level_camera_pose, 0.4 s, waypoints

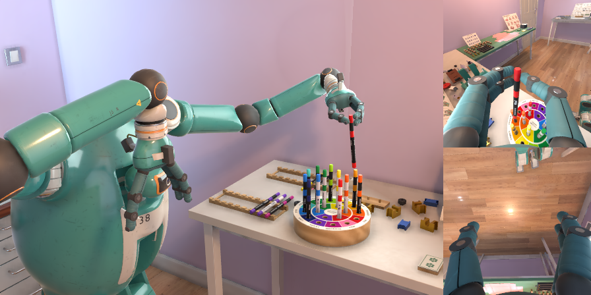R -143 430 893, 0 100 0, 60 1 80, 126, tips 0 -75 146, 12 74 147, -12 74 147. L 344 418 1386, 6 30 -95, -99 14 -2, 7, tips 0 13 145, 12 -12 147, -12 -12 147. Base. Camera 764, -2 33 94, 100 5 0
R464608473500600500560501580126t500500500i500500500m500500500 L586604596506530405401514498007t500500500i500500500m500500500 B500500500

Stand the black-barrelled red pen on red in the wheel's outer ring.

R464607473499600500560501580126 L590612587498517401400501502000t500493498i500505498m500505498
